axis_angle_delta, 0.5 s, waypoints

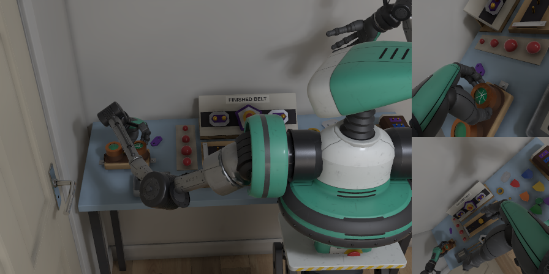R 441 -44 465, 9 91 -40, 57 -38 -73, 96, tips 15 -12 123, 21 106 124, 4 106 125, -13 107 122, -28 104 102. L 461 546 69, 0 1 -100, -87 50 1, 47, tips 15 -16 124, 24 -77 125, 6 -78 125, -10 -40 62, -21 -39 56. Base. Camera -868 374 1171, 78 -3 -63, -4 -100 0

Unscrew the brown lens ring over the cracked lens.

right position: 0.1 0.0 0.0; rotation: -0.20 -0.05 -0.98 0.1
left position: 0.3 -0.1 0.1; rotation: 0.00 -0.01 1.00 66.4; gripper: 3.3; thumb: 0.1 -1.2 -0.2; index: -0.1 0.6 -0.1; middle: 0.1 0.8 -0.2; ring: 0.0 0.0 -0.4; little: 0.0 -0.1 -0.4
base: 0.0 0.0 0.0
